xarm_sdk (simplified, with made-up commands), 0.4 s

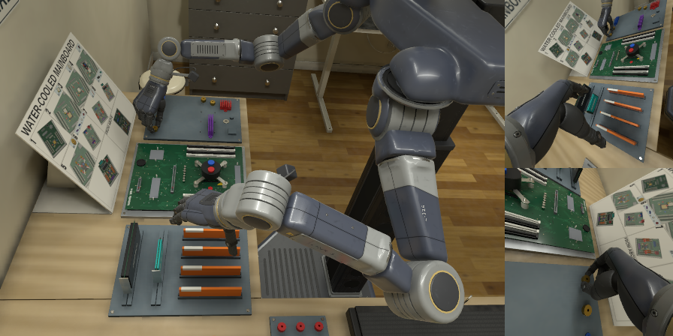R 585 -194 16, 0 0 -100, 50 86 0, 3, tips 15 34 124, 15 61 125, 6 44 68, -10 40 60, -21 40 54. L 413 309 192, 0 0 -100, -71 70 0, 96, tips 15 12 123, 21 -106 124, 4 -106 125, -13 -107 122, -28 -104 102. Base. Camera 424 746 825, -12 -69 -72, -99 6 10
right.set_servo_cartesian([585.3, -193.5, 16.4, 180.0, -0.1, 149.8])
right.set_gripper_position(26)
right.move_thumb(15.2, 34.2, 124.1)
right.move_index(15.5, 60.7, 125.4)
right.move_middle(6.2, 43.6, 68.2)
right.move_ring(-9.6, 39.9, 60.1)
right.move_little(-21.1, 39.6, 54.4)
left.set_servo_cartesian([412.6, 309.1, 191.8, 179.9, 0.0, -134.7])
left.set_gripper_position(850)
left.move_thumb(15.0, 12.0, 123.1)
left.move_index(21.1, -105.6, 124.2)
left.move_middle(4.0, -106.2, 125.3)
left.move_ring(-12.6, -106.9, 121.5)
left.move_little(-28.2, -104.4, 102.2)
base.move(0.0, 0.0, 0.0)

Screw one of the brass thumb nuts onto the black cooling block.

right.set_servo_cartesian([585.2, -193.2, 28.8, 180.0, -0.1, 149.8])
right.set_gripper_position(0)
right.move_thumb(16.1, 47.6, 119.9)
right.move_index(17.5, 47.6, 121.2)
right.move_middle(6.3, 43.7, 64.2)
right.move_ring(-9.6, 40.9, 57.2)
right.move_little(-21.1, 40.7, 51.7)
left.set_servo_cartesian([412.8, 309.2, 191.7, 179.9, -0.1, -134.7])
base.move(0.0, -0.1, 0.0)
